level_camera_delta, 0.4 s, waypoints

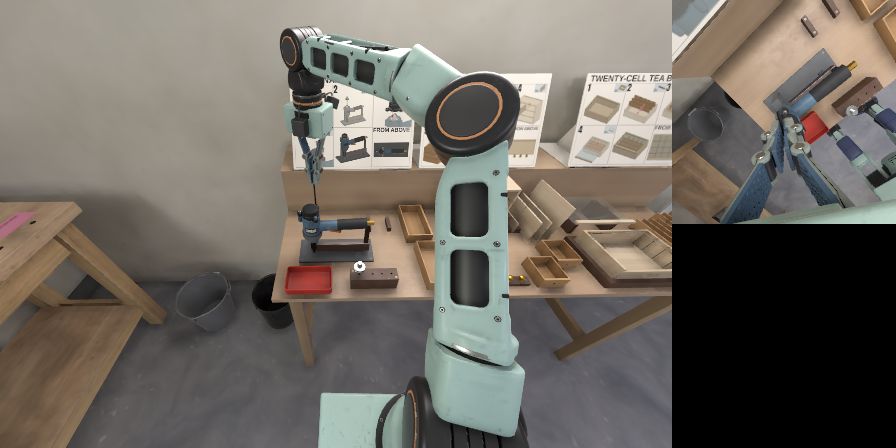R -59 360 557, 1 100 0, 91 -1 -42, 3. Base. Camera 1472, 0 70 72, 100 0 0

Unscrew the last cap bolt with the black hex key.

R503500497500610499497 B500500500
